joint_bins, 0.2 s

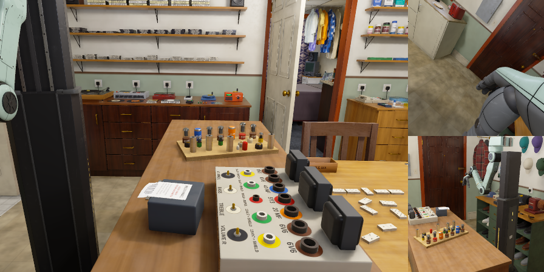R joints 13 19 118 2 -97 -2, 630 -97 262, 5 -1 -100, 98 -17 5, 115, tips 19 -13 148, 27 125 149, 5 126 150, -16 126 145. Torso joints 800. Base. Camera 1057 287 388, -92 28 -29, 29 96 1

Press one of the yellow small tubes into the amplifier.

128 127 130 128 127 128 255 128 128 128 128 128 128 128 128 128 128 128 128 128 131 128 139
